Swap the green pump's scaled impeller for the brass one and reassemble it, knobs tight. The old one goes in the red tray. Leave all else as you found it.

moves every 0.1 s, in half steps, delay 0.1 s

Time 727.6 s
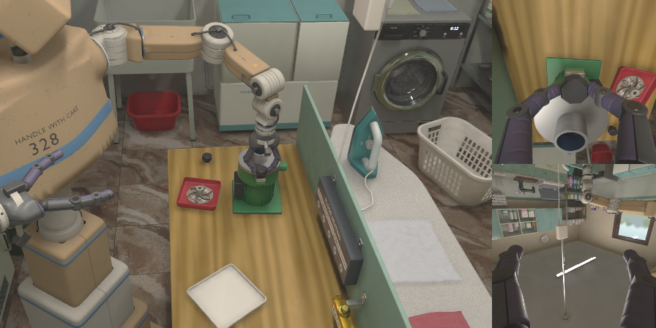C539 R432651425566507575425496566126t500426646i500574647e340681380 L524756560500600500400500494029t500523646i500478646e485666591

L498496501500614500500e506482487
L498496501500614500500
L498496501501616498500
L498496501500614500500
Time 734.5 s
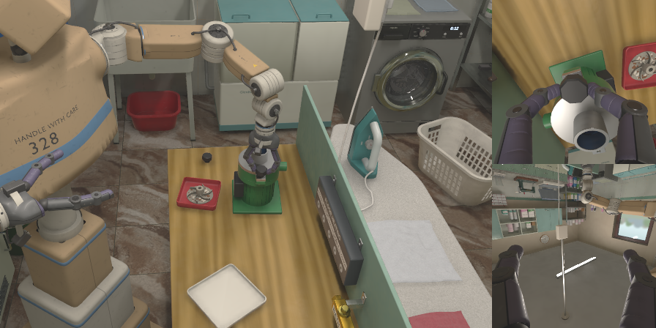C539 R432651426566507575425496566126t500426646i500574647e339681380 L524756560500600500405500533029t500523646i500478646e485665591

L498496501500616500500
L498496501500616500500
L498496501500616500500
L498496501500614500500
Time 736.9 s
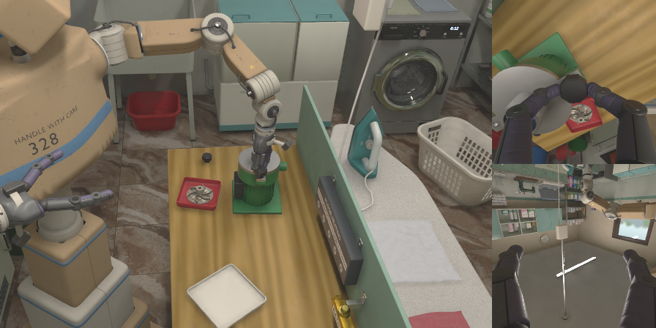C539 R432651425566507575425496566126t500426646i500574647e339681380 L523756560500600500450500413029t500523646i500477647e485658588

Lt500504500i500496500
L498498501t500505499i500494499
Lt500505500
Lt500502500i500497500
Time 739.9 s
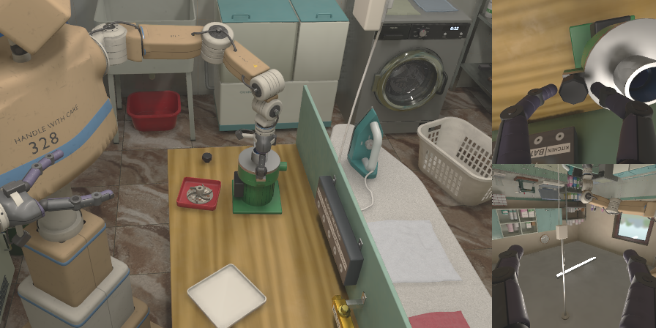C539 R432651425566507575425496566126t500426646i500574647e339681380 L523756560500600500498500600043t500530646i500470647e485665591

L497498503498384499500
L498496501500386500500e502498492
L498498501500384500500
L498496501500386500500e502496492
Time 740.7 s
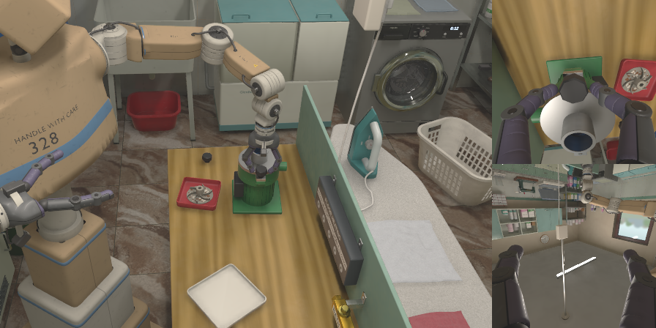C539 R432652425566507575425496566126t500426646i500574647e339681380 L523756560500600500400500493038t500527646i500473647e485666591

Lt500495500i500505500
Lt500499500i500505500
L498498501500500500500t500493498i500510497
Lt500480492i500529488
L498498501500508500500t500468484i500543475
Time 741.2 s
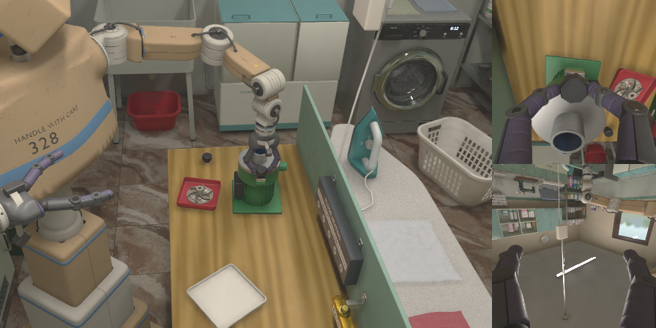C539 R432652425566507575425496566126t500426646i500574647e339681380 L523756560500600500402500481031t500524646i500477647e485667591

L498496501500546500500t500466482i500546471
L498496501498588499500t500466482i500546471
L498496501498610499500e502482494
L498494501500614500500
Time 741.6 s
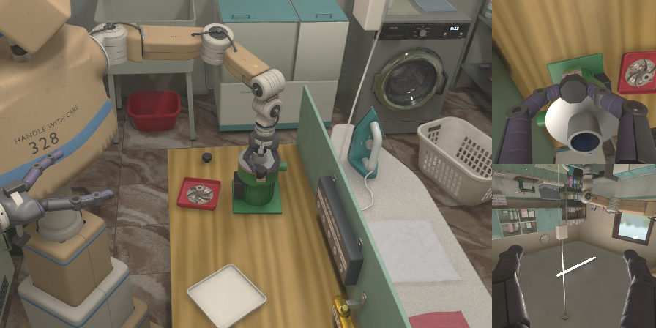C539 R432651425566507575425496566126t500426646i500574647e339681380 L523757561500600500403500523028t500522645i500478646e485667591

L498494499500614500500t500467483
L498496499500614500500
L496494501500614500500
L496494501500616500500e505482489
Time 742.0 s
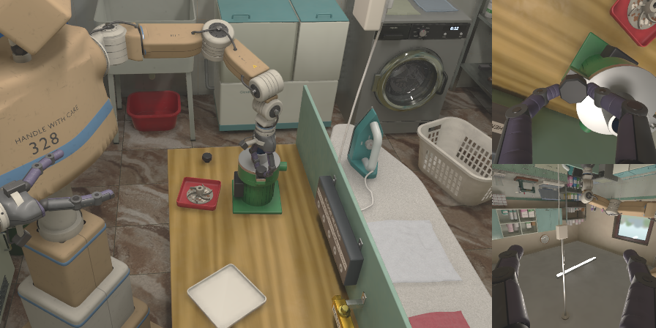C539 R432651426566507575425496566126t500426646i500574647e339681380 L524757561500600500451500587028t500522645i500478646e485663590

L496496501500614500500
L496496501500612500500
L496494501500584500500
L496494501500558500500
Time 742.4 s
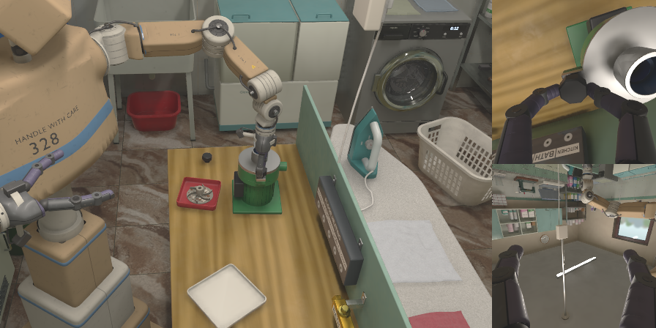C539 R432651425566507575425496566126t500426646i500574647e339681380 L524757560500600500528500596028t500522645i500477646e485660589

L496494501500542500500
L495494503500540500500
L495496503500538500500e503504497
L496496501500488500500e500504492
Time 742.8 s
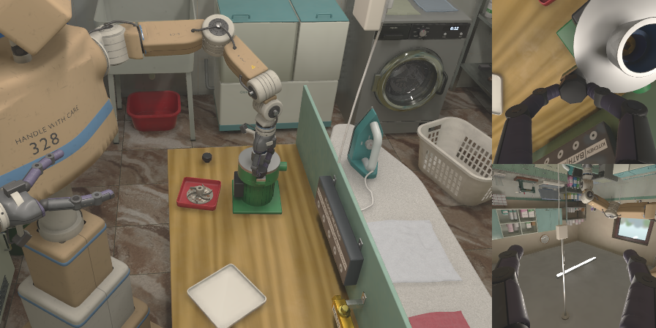C539 R432651425566507575425496566126t500426646i500574647e339681380 L524757560500600500556500583028t500522645i500477646e485659589

hold
hold
hold
hold
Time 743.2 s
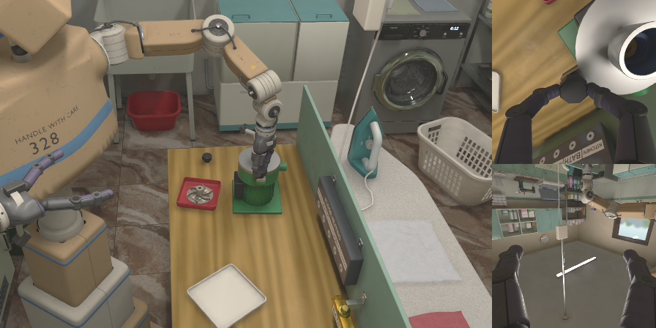C539 R432651426566507575425496566126t500426646i500574647e339681380 L524757560500600500549500587028t500522645i500478646e485659589

L496496501500518500500
L496496501501540498500e501504496
L496496501501542498500
L496496501500536500500
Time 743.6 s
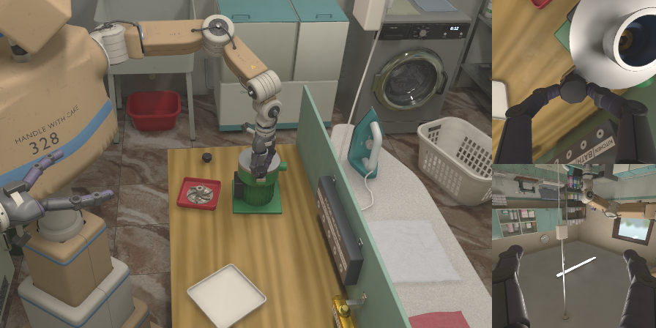C539 R432651425566507575425496566126t500426646i500574647e339681380 L524757560500600500564500577028t500522645i500477646e485659589

L496496501500522500500
L498496501500510500500
hold
hold
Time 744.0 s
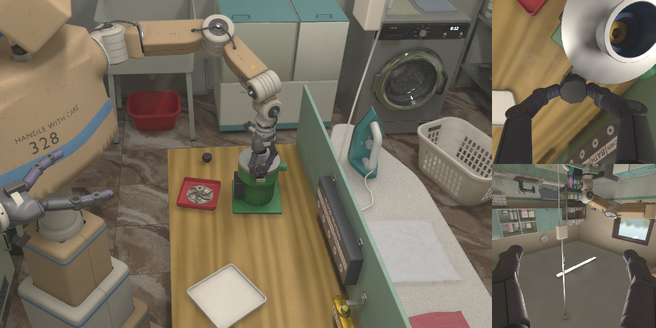C539 R432652425566507575425496566126t500426646i500574647e339681380 L524757560500600500572500569028t500522645i500477646e485659589

Lt500474488i500538481
Lt500491497i500514496
Lt500501500i500499500
Lt500503500i500497500
Lt500504500i500496500
Lt500507500i500494500
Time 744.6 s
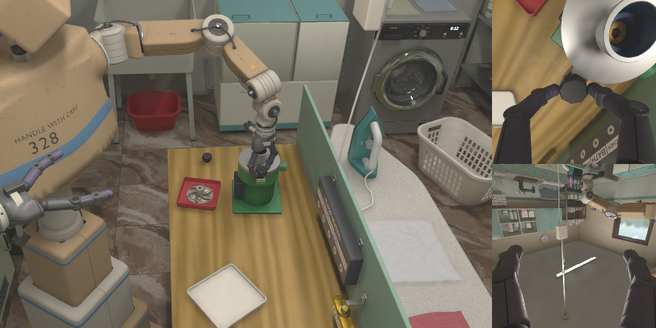C539 R432651425566507575425496566126t500426646i500574647e339680380 L524757560500600500573500569034t500525645i500474646e485659589

hold
hold
Li500499500
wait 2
L496470501
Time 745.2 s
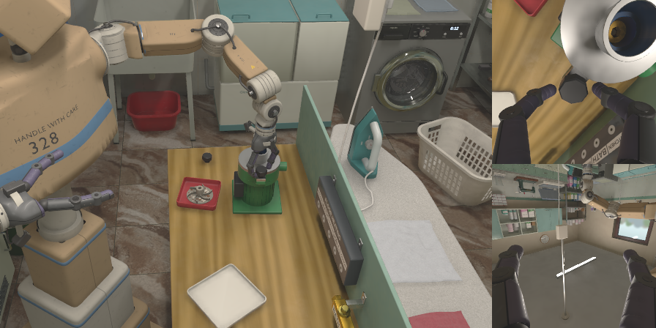C539 R432651425566507575425496566126t500426646i500574647e339680380 L524757560500600500573500568046t500532646i500469646e485659589

L492446506500496500500
L468442524500484500500
L442452542500470500500
L432480556500464500500
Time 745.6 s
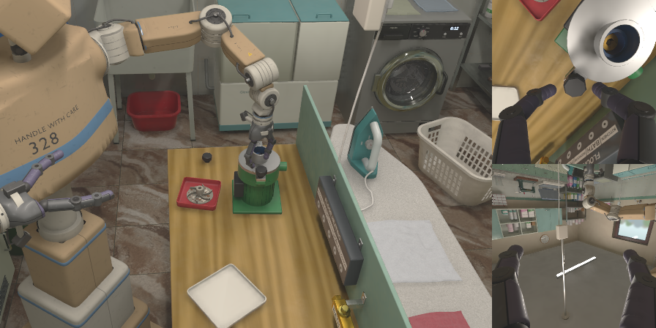C539 R432652425566507575425496566126t500426646i500574647e339680380 L520747563501600500568500573046t500532646i500469646e484654594

L430504563499462502500
L436520563499462502500
L441524560499462502500
L446526558501462502500
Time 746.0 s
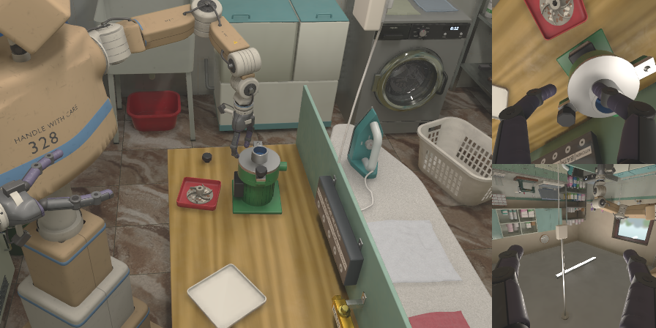C539 R432651426566507575425496566126t500426646i500574647e339680380 L506748576501600500545500589046t500532646i500469646e476656612

L450528559501460502500
L455530558500462500500
L456532558500462500500
L458534559500462500500
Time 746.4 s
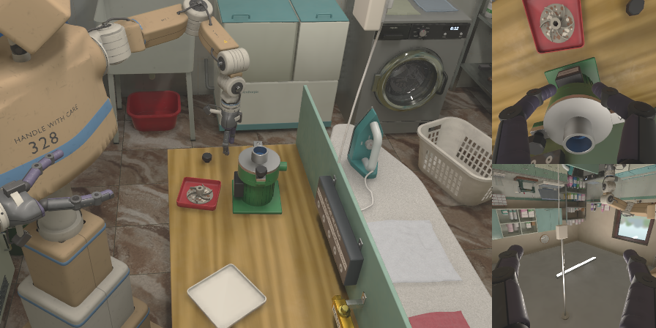C539 R432651426566507575425496566126t500426646i500574647e339680380 L496755588500600500519500598046t500532646i500469646e468660623

L460534559500462500500
L463534556500462500500
L464536561500462500500
L467536559500464500500
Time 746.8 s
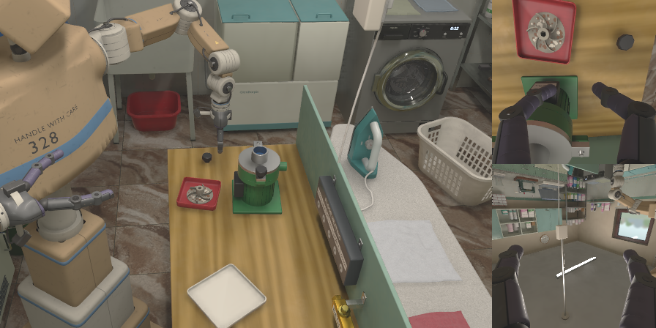C539 R432651426566507575425496566126t500426646i500574647e339680380 L489763600500600500490500599046t500532646i500469646e458664632

L468538562500462500500
L470542562500462500500
L471546565500462500500
L473550565501462498500
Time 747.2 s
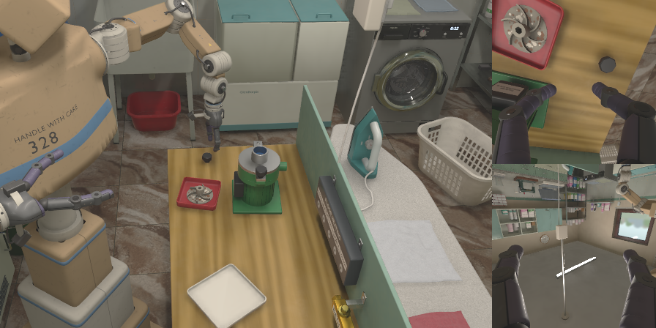C539 R432651426566507575425496566126t500426646i500574647e339680380 L482772613499600500463500593046t500532646i500469646e451666637

L476550564501464498500
L479550559501468498500
L485550552501472498500
L490542535500480500500
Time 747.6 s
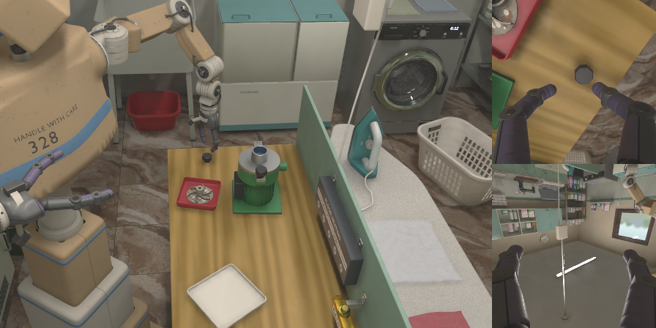C539 R432651426566507575425496566126t500426646i500574647e339680380 L478784626500600500441500581046t500532646i500469646e449667638

L493532519500486500500e516514486
L496516507e506510493
Le501504498
hold
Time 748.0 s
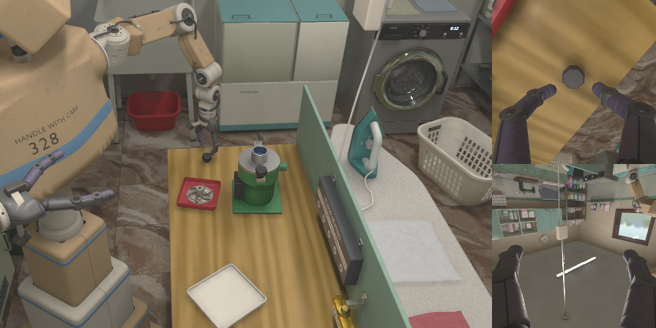C539 R432652426566507575425496566126t500426646i500574647e340681380 L477790630499600500434499575046t500532646i500469646e453669635

hold
L498498499
hold
L498504499500504500500
L496514499500508500500
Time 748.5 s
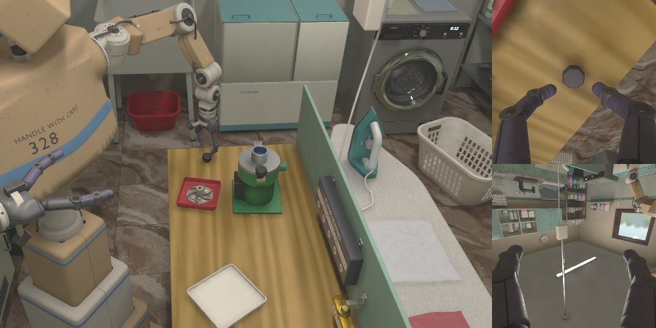C539 R432651426566507575425496566126t500426646i500574647e340681380 L477790630500600500435500576046t500532646i500469646e453669635

L496526499500510500500
L498534499501508498500
L498536499e518526480
L496528499500502500500e510524486
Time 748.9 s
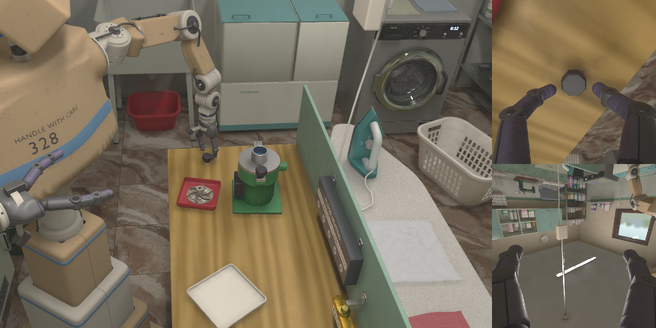C539 R432652426566507575425496566126t500426646i500574647e340681380 L477796630500600500439500579046t500532646i500469646e457673632

L496516499
L498504499
hold
hold
Lt500489500i500511500
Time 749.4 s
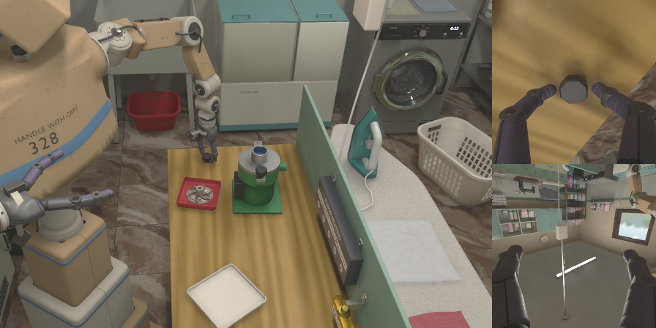C539 R432651426566507575425496566126t500426646i500574647e340681380 L477800630500600500440500580046t500532646i500469646e459676630

L498498501
Lt500499500i500501500
Lt500496498i500509497
Lt500488496i500520493
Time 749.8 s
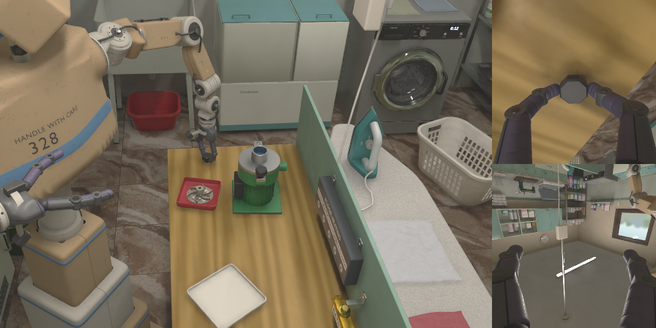C539 R432651426566507575425496566126t500426646i500574647e340681380 L477800630500600500440500580034t500526646i500475647e459676630

Lt500480493i500529488
Li500527489
Lt500481493
Li500527489
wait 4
L501496498
hold
hold
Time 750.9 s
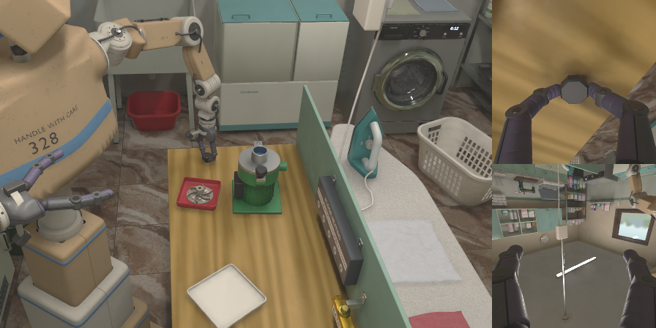C539 R432651426566507575425496566126t500426646i500574647e340681380 L477800630500600500440500580029t500523645i500478646e459676630

L498498499
hold
L498494499500498500500
L505476504500494500500
L516454509500486500500
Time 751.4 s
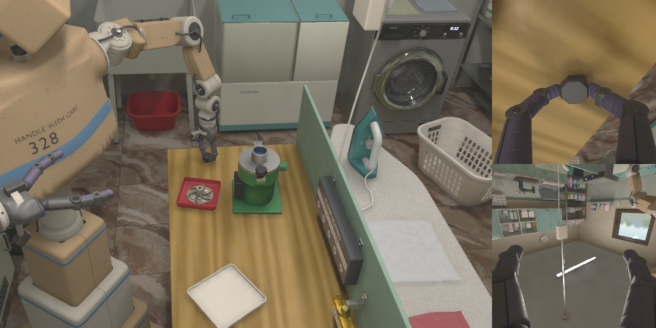C539 R432651426566507575425496566126t500426646i500574647e340681380 L477799630500600500439499579029t500523645i500478646e459676630

L537436515500470500500
L557430520500458500500
L567428519500452500500
L567432513500450500500
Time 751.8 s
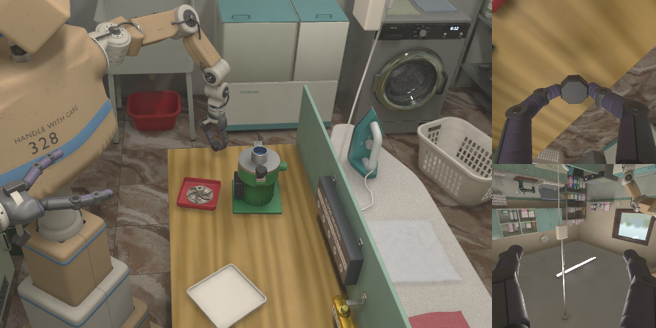C539 R432651426566507575425496566126t500426646i500574647e339681380 L487786633500600500422500563029t500523645i500478646e455670634

L565434506500448500500
L561436498500448500500
L559436490500448500500
L557436483502448501500
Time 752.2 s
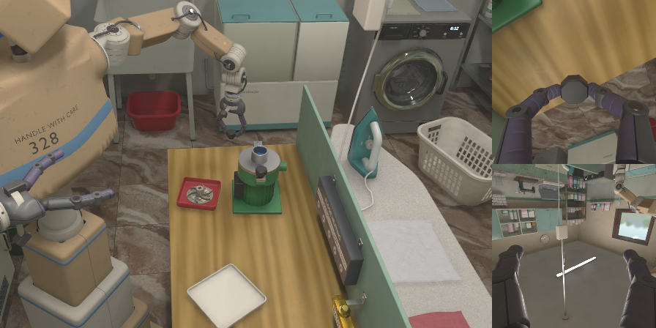C539 R432651426566507575425496566126t500426646i500574647e340681380 L501773634500600500404500530029t500523645i500478646e457668633

L553438473502448501500
L552440465500448500500
L546442457500450500500
L544442446500448500500
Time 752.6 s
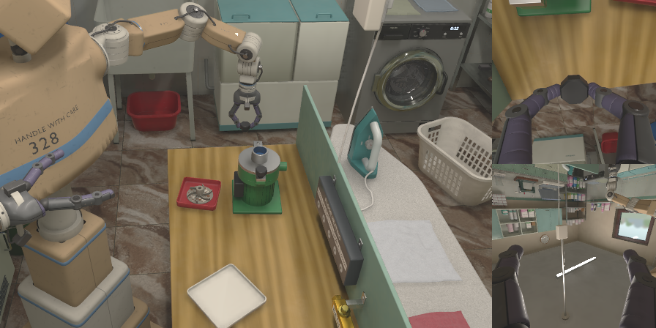C539 R432651426566507575425496566126t500426646i500574647e339681380 L513761628500600499400500492029t500523645i500478646e463667628

L537448436502448501500
L530454423502450501500
L521466419500454500500e531486465
L513482425500460500500e528488466
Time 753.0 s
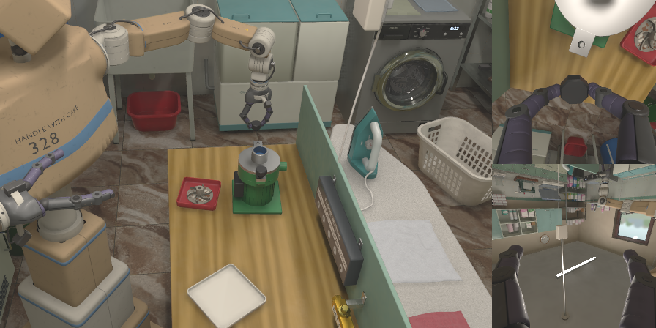C539 R432651426566507575425496566126t500426646i500574647e339681380 L521751614500600500410500456029t500523645i500478646e470665621

L507502440500468500500
L500520463500480500500
L497524482500490500500
L497520497
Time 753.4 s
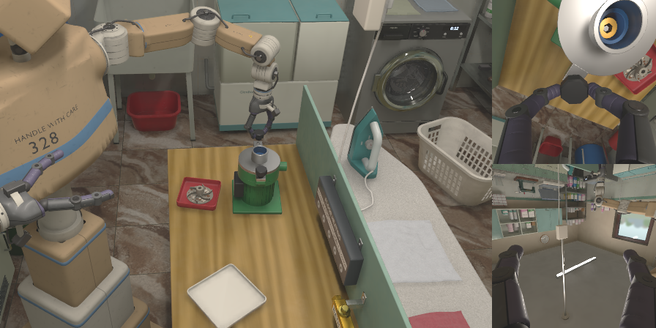C539 R432652426566507575425496566126t500426646i500574647e339680380 L522753603499600500421500439029t500523645i500478646e474664615

L496512501
L498504499499500498500
L498500499
L498500499
